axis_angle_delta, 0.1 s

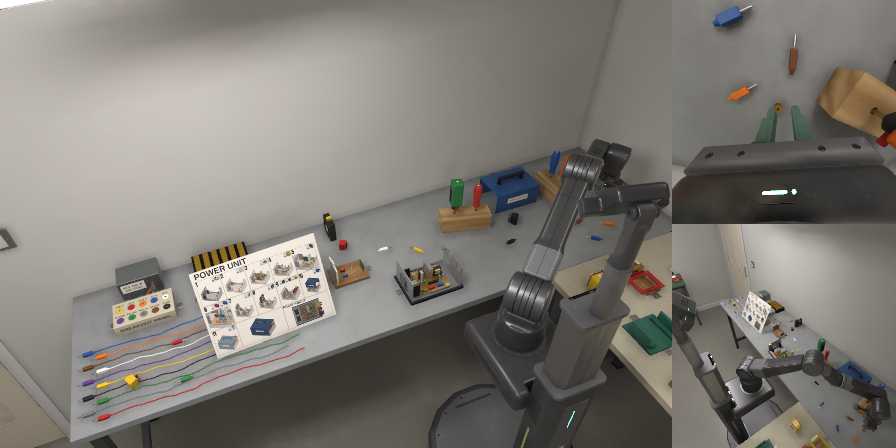R 459 -612 71, 7 6 -100, 85 52 9, 21. Base. Camera -722 775 1470, 71 -20 -67, -34 -94 -8

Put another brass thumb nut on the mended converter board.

position: 0.3 -1.6 -0.2; rotation: -0.46 -0.16 0.87 1.3
base: 0.0 0.0 0.0
